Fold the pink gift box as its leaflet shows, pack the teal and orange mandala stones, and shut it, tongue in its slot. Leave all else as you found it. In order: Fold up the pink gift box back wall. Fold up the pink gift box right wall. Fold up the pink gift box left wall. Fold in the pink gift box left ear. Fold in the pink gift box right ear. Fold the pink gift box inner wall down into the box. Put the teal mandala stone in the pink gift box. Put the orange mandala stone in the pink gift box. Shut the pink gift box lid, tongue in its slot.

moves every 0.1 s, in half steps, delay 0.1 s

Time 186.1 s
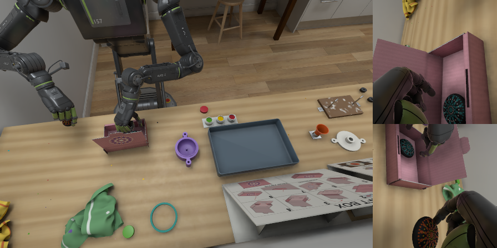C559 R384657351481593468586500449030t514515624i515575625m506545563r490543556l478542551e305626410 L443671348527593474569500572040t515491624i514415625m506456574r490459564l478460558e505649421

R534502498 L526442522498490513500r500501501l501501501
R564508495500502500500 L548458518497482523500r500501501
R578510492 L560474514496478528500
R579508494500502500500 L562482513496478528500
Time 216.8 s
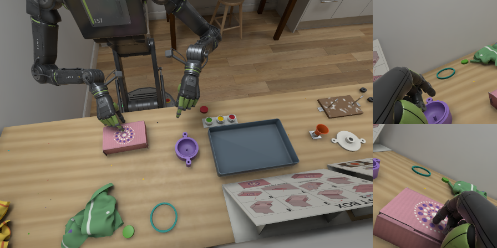C559 R431674357537589473519465408025t515520624i515577626m506544574r490540566l479539559e337658415 L490651360466585460492540591040t515491624i514415625m506456574r490460566l479461560e529648467

Ri500494500
Ri500493500
Ri500493499
Ri500492499
hold
Ri500492499
R499506499i500491499
R499498499
R499490496i501491498
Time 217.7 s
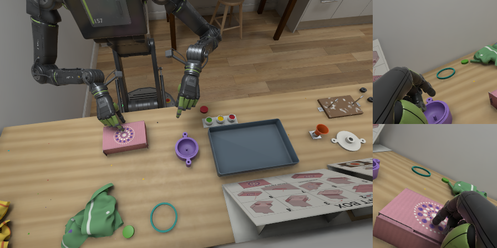C559 R431674356537589473519465408024t515520624i515575626m506544574r490540566l479539559e337657415 L490651359466585460492540591040t515491624i514415625m506456574r490460566l479461560e529648467

R500484497
R499478499e500492486
R497472500499500499500i499504501e498490486
R491460505i499506501
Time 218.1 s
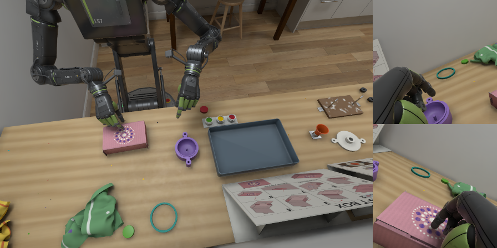C559 R431671356536590475519466408020t515520624i516567624m506544574r490540566l479539559e337656413 L490651359466585460492540592040t515491624i514415625m506456574r490460566l479461560e529648467

R486446511496500498500
R477438514
R469438513496500498500
R457438510494500500500
